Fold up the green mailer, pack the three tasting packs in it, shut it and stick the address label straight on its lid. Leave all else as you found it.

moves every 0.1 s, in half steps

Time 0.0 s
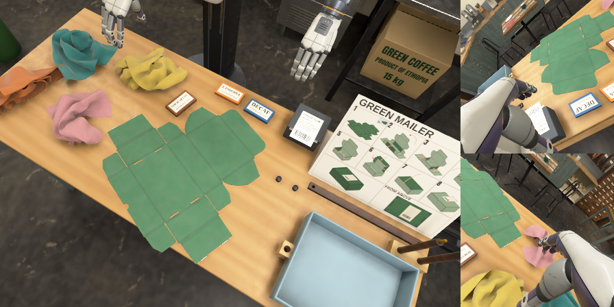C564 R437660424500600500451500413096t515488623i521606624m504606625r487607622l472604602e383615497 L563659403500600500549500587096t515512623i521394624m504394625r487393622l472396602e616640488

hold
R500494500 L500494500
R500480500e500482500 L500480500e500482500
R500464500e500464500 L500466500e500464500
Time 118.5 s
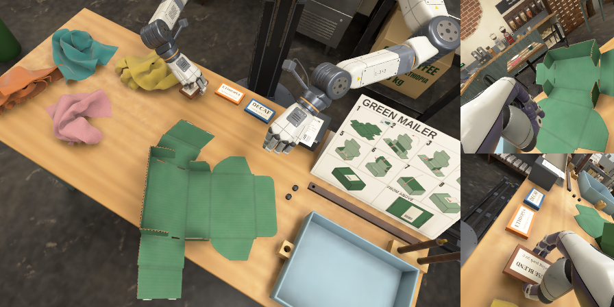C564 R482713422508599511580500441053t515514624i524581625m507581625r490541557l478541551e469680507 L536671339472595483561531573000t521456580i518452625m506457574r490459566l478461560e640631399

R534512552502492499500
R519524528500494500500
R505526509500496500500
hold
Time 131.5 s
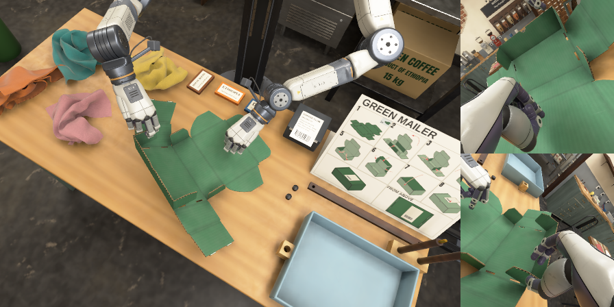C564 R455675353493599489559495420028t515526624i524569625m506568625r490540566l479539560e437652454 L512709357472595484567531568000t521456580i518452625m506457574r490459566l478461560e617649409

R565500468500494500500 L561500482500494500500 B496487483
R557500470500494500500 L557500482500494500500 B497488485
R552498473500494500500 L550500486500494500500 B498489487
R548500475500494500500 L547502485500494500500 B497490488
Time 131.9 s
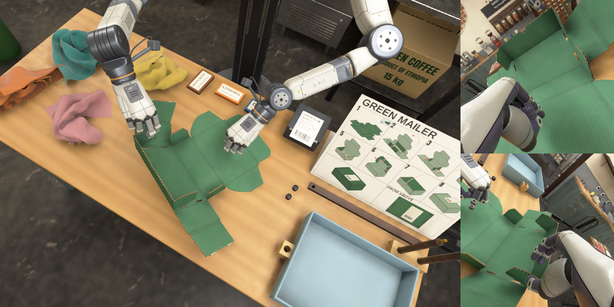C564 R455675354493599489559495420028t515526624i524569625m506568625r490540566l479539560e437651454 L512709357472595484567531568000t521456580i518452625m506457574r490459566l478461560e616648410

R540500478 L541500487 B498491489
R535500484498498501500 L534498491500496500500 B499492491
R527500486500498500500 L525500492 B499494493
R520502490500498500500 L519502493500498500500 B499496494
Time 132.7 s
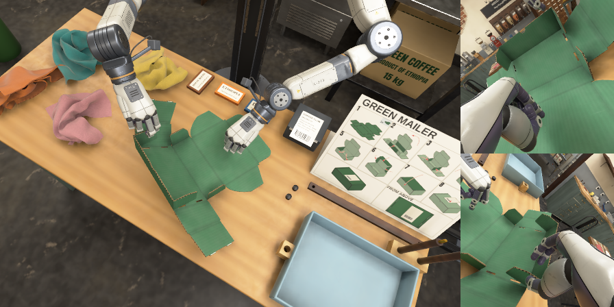C564 R455674354493599489559495420028t515526624i524569625m506568625r490540566l479539560e437649455 L512709357472595484567531568000t521456580i518452625m506457574r490459566l478461560e615646411

hold
hold
hold
R500498500 L500498500
Re499504498 Le503502498
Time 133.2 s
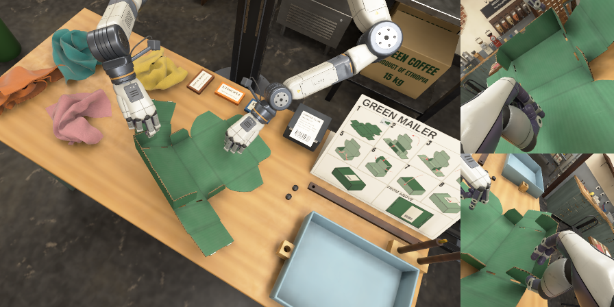C564 R455674354493599489559495420028t515526624i524569625m506568625r490540566l479539560e437649455 L512709357472595484567531568000t521456580i518452625m506457574r490459566l478461560e615646411

Re498512497 Le505508497
Re497518495 Le507512496
Re497518495 Le509512495
Re497516495 L500500500e506512494
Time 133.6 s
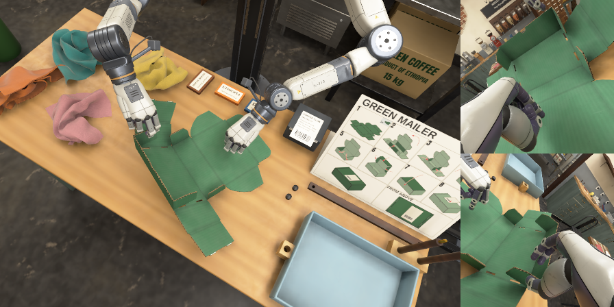C564 R455674354493599489559495420028t515526624i524569625m506568625r490540566l479539560e436652454 L512709357472595484567531568000t521456580i518452625m506457574r490459566l478461560e616648411

R500500500e497514495 Le504510495
R500502500
L500500500
hold
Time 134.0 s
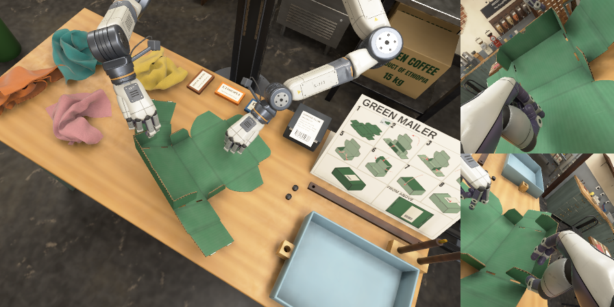C564 R455674354493599489559495420028t515526624i524569625m506568625r490540566l479539560e436654453 L512709357472595484567531568000t521456580i518452625m506457574r490459566l478461560e617650410

hold
hold
R500500500
Re483486503
Re467472508
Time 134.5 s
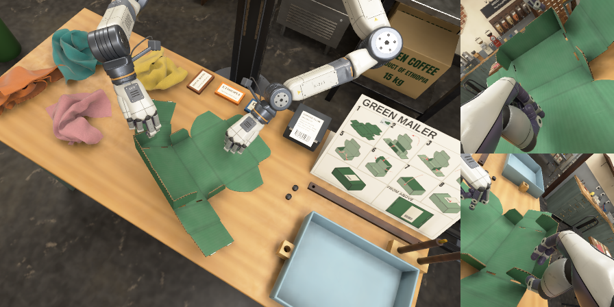C564 R455675354493599489559495420028t515526624i524569625m506568625r490540566l479539560e434653454 L512709357472595484567531568000t521456580i518452625m506457574r490459566l478461560e617650410

Re465466507
Re466464506
Re468460505
Re471458506
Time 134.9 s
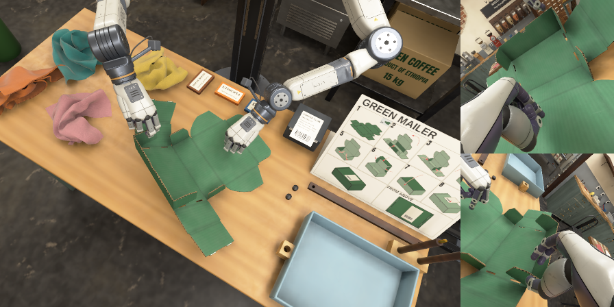C564 R455675354493599489559495420028t515526624i524569625m506568625r490540566l479539560e427645455 L512709357472595484567531568000t521456580i518452625m506457574r490459566l478461560e617650410

Re474456504
Re478454502
Re480454502
Re485456502
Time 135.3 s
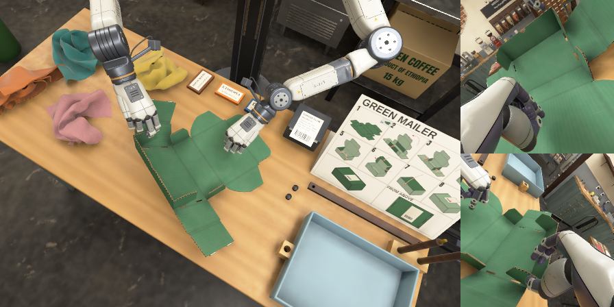C564 R455674354493599489559495420028t515526624i524569625m506568625r490540566l479539560e423636456 L512709357472595484567531568000t521456580i518452625m506457574r490459566l478461560e617650410

Re489466502
hold
hold
hold
hold
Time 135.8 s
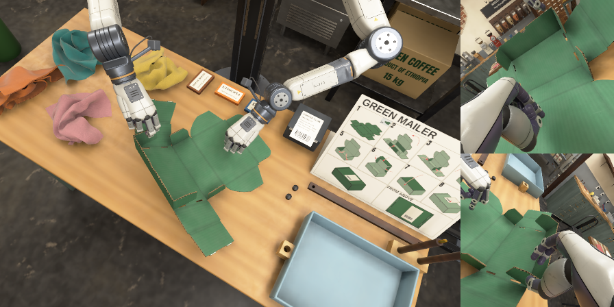C564 R455675354493599489559495420028t515526624i524569625m506568625r490540566l479539560e421631456 L512709357472595484567531568000t521456580i518452625m506457574r490459566l478461560e617650410

R501514502i500499500 L502514499
R499526503500502500500t500506499i500498500m500497499r500500499l500500499 L503528501
R499534503500504500500t500502500i500497500m500497500r499500500l500501500 L503536501
R499534503500504500500t500507499m500496499r500500499l500500499 L501534502
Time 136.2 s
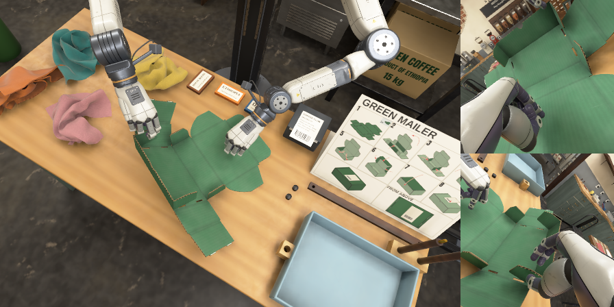C564 R455679354493599489558495419022t516529624i524567625m506566625r490540566l479539559e421633457 L513714357472595484567531568000t521456580i518452625m506457574r490459566l478461560e616652411

R500532504500504500500t499499501m500500501r500500501l500500501 L503534501
R500528504t500506499i500497500m500497499r500500499l500500499 L504532502
R499520503t500497501i500501501m500501501r500500501l500500501 L503520501
Ri500500501m500501500
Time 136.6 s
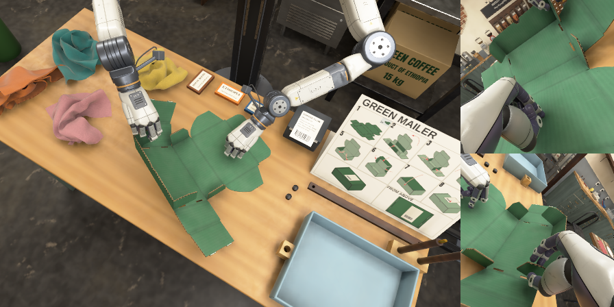C564 R455684355493599489557495418017t515532624i524564625m506564625r490540566l479539559e421636457 L513718357471594483567532567000t521456580i518452624m506457574r490459566l478461560e616655412

Ri500501500
Rt500504500i500494500m500495500 Li499500500
Ri500494500m500495500 L503518501
Rt500505500i500494500m500495500
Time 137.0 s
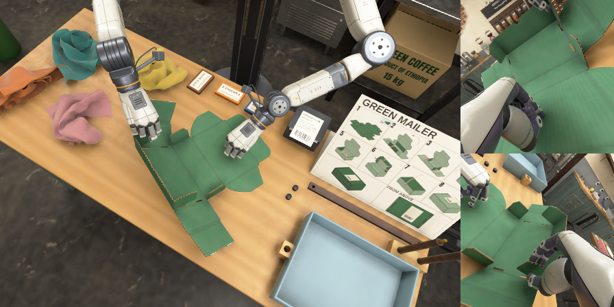C564 R455685355493599489557495418015t515532624i524561626m506561625r490540566l479539560e421636457 L513718357471594483567532567000t521456580i517453624m506457574r490459566l478461560e616656412

Rt500504500i500493500m500495500
Rt500504500i500494500m500495500
Rt500504500i500493500m500495500
Rt500504500i500495499m500495500
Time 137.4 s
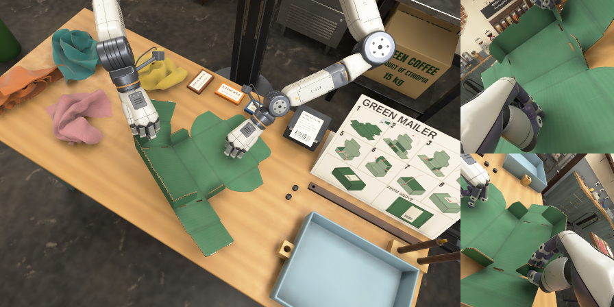C564 R455684355493599489557495418003t516537624i524554626m506556625r490540566l479539560e421636457 L513718357471594483567532567000t521456580i517452624m506457574r490459566l478461560e616656412

Rt499504500i500496499m500495500
Rt500505498i499495498m500498498r500500499l500500499
Rt502518492i497490496m499492495r500500497l500500498
Rt504530485i495485493m499487491l501500497
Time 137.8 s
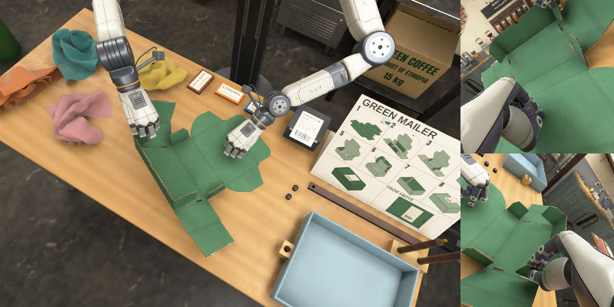C564 R455684355493599489557495418000t515538624i524551625m506554625r490540566l478539560e421636457 L513718357471594483567532567000t521456580i517452624m506457574r490459566l478461560e616656412

Rt505533483i495483492m499485491r500500497
Rt505531484r500500497l501501497
Ri500482491r500500497 Li500499500
Ri497482492r500500497l501500498
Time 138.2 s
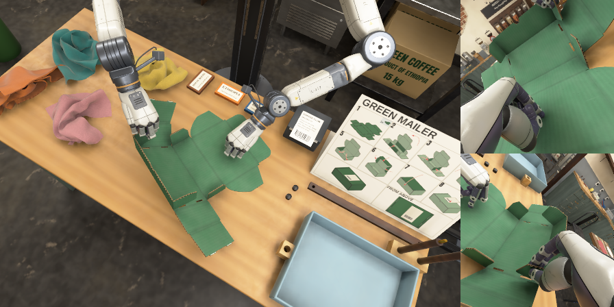C564 R455684355493599489557495418000t515540623i522551625m505553624r490540561l479540556e421636457 L513718357471594483567532567000t521456580i517452624m506457574r490459566l478461560e616656412

Rr500500497l500500498
Li499497501
Ri496483492r500501497l500500498
hold
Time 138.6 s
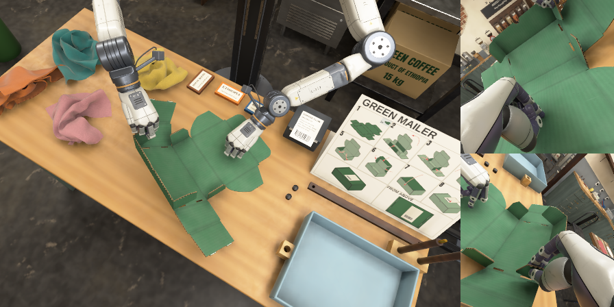C564 R455684355493599489557495418000t515540623i522551626m505553624r490541558l479540553e421636457 L513718357471594483567532567000t521456580i517452624m506457574r490459566l478461560e616656412

R500504496l500501498
R499504494
Ri497482491m500486492r499501499
hold
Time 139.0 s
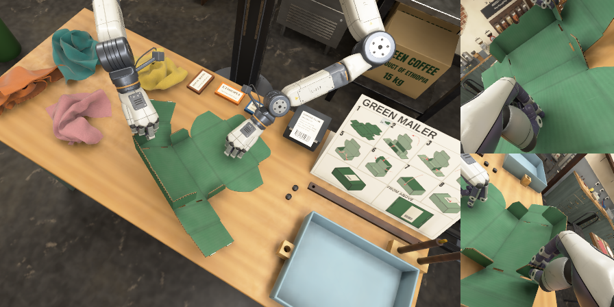C564 R455685355493599489557495418000t514539623i523550625m503552624r490542557l478541551e421637457 L513718357471594483567532567000t521456580i517452624m506457574r490459566l478461560e616656412

hold
Ri495484493r500502499l500501499
R505504501495502508500
R514508508488502519500e484488512
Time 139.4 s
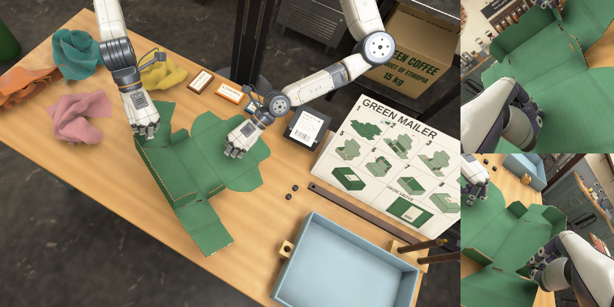C564 R455685355489598487557495418000t515539624i526549625m502552624r490543556l478542551e421636457 L513718357471594483567532567000t521456580i517452624m506457574r490459566l478461560e616656412

R523510514482500528500e480486514
R525510515480500529500e486492511
R526512517481500530500e491496508
R523514514481500530500
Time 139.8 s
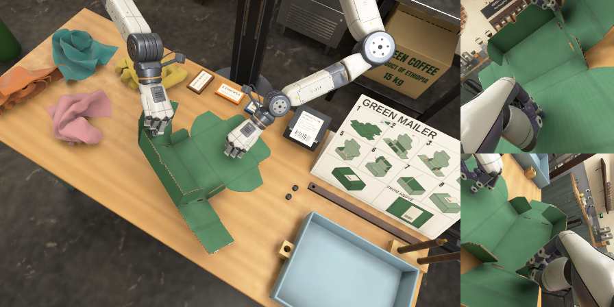C564 R460686358468591473558496418000t515539624i526549625m502552624r490543556l478542551e418634460 L513718358471594483567532567000t521456580i517452625m506457574r490459566l478461560e616656412

R523516514479498531500
R522516513478500530500i493485492
R522518513480500529500
R521518511481500530500
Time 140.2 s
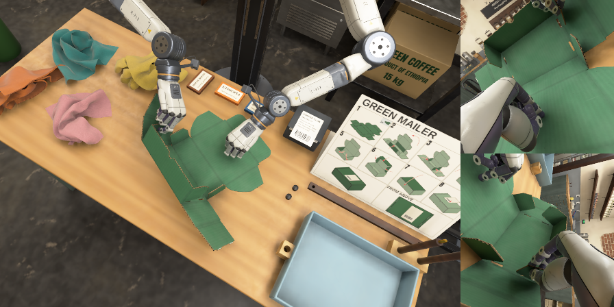C564 R463688361452579461559496419000t514539624i523550625m502552624r490543556l478542551e418638460 L513718358471594483567532567000t521456580i517452625m506457574r490459566l478461560e616656412

R519518512479500531500t506532483i496483491m503486492
R518518510479500531500
R518520510479500531500
R520522509479500531500t504531484m499488494
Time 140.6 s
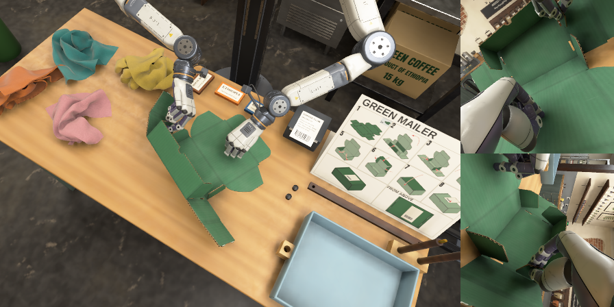C564 R467690363437560451560497420000t515540623i523550625m507552624r490543556l478542551e422644459 L513718358471594483567532567000t521456580i517452625m506457574r490459566l478461560e616656412

R521522511479500531500
R520522509481500530500e526524489
R518522510481500530500
R521524511479500531500
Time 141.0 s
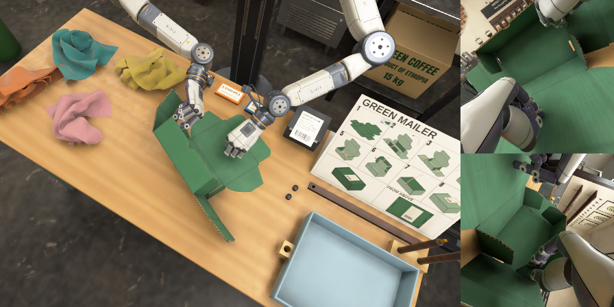C564 R471693366425533443560498420000t515540623i523550625m509552624r490543556l478542551e427650458 L513718358471594483567532567000t521456580i517452625m506457574r490459566l478461560e616656412

R522524513479500531500
R522524513481500530500
R517520509485502525500
R508514502t505532483
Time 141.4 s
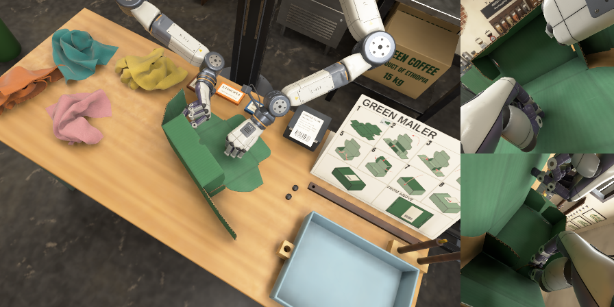C564 R475695369421511440560499420000t515540623i523550625m509552624r490543556l478542551e433656456 L513718358471594483567532567000t521456580i517452625m506457574r490459566l478461560e616656412

R501508497 Li500498500
hold
hold
Li499496501
L503502501
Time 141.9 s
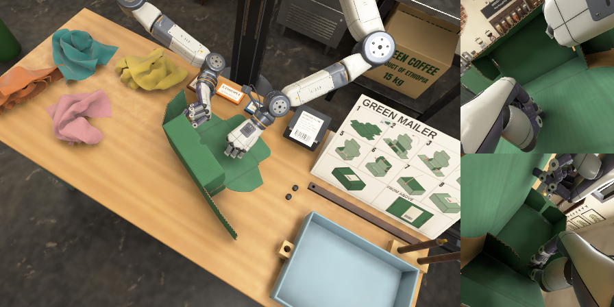C564 R475696369421510440560499420000t515540623i523551625m509552624r490543556l478542551e434657456 L513718357471594483567532567000t521456580i517453624m506457574r490459566l478461560e616656412

Rt506532484m496488493 L503474501i499495501
L490440492502500499500i499495501
L472412484503504498500i499497501
L460402480505506497500i500499500e473424460
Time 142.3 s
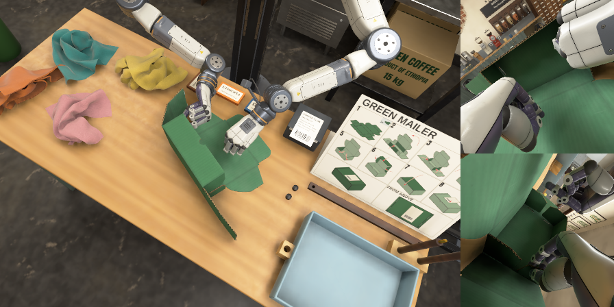C564 R475696368421511440560499420000t514539623i523550625m501552624r490543556l478542551e434657456 L511708356472595485567530567000t521456580i517451625m506457574r490459566l478461560e615649409

L456400482505506497500i500501500e467422461
L454402486503504498500e467432469
L453404491503504498500
L444410492502506499500
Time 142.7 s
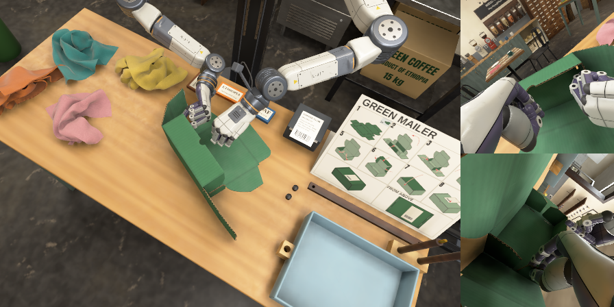C564 R475696368421511440560500420000t513539624i523550625m501552624r490543556l478542551e434657456 L501687353474596489570527566000t521456580i517452625m506457574r490459566l478461560e608634402

L429426487500506500500
L414454477498506501500
L407486465497504502500
L426512467496502500500
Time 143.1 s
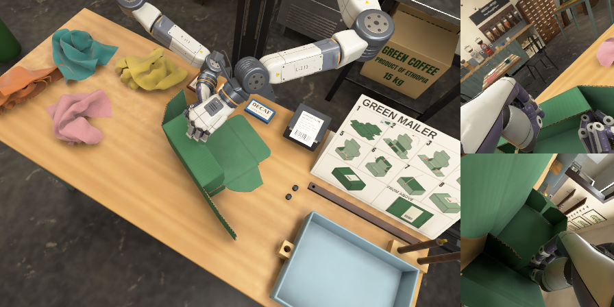C564 R475696368421511440560500420000t513539624i523550625m501552624r490543556l478542551e434657456 L484676349473596489573528563000t521456580i517452625m506457574r490459566l478461560e593630398

L464526482e456506496
L492532495
L502530499
L502526499
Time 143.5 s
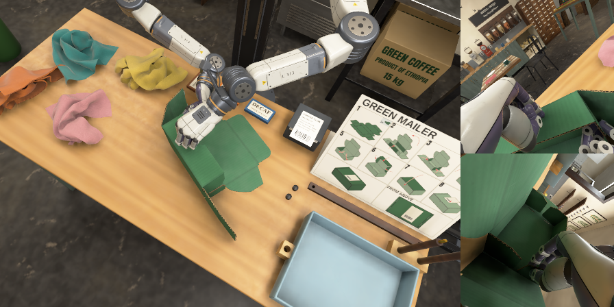C564 R475696368421511440560500420000t513539624i523550625m501552624r490543556l478542551e434657456 L480681347473596488573528562000t521456580i517452625m506457574r490459566l478461560e587631398

Rt507532483i495482491m503487493
hold
hold
Ri494481491m496490495
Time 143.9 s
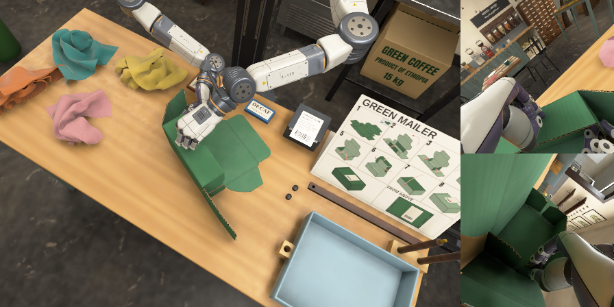C564 R475696368420510440560500420000t516539624i525550625m509552624r490543556l478542551e434657456 L479682347472595487573530562000t521456580i517454624m506457574r490459566l478461560e587632398

Rt502517493i496490496m498495497
Rt500499500i500499500m501500500 Li500498501
Rt500497500i501502500m502501500
Rt500496500i501504500m501504500 Li500497501
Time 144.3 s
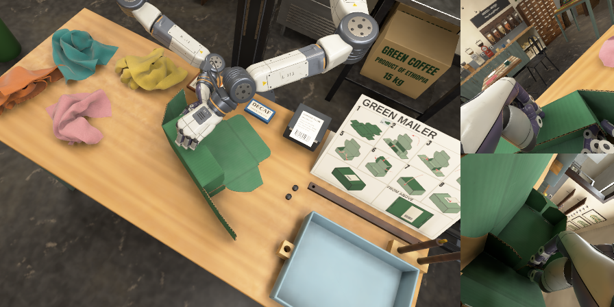C564 R475696368421511440560500420001t515537624i525552626m509553625r490543556l478542551e434657456 L480682347472595487573530562000t521456580i518453624m506457574r490459566l478461560e587632398

Rt500491500i502513499m501512499r500499502l500499501 Li499497501
Rt500487500i500515499m500514500r500496504l501498505
Rt500492501m499510501r500499504l500499504
Rt500497500i498505500m498504501r500498504l501498504 Li500501500
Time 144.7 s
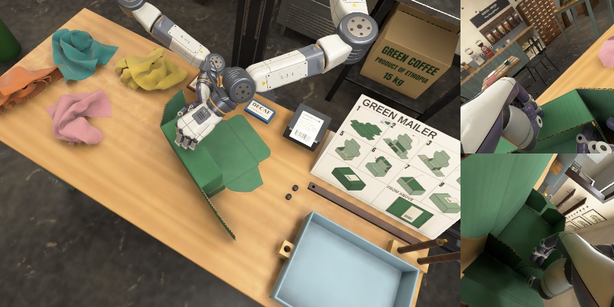C564 R475696369421511440560500420026t515526624i525566625m509567625r490541559l478540554e434657456 L479682347472595487573530562000t521456580i517449625m506457574r490459566l478461560e587632398

Rm498501500r500500506l501499504
Rt500501500m498500500l501499504 Li500503499
R508498505
R522492517r500500502
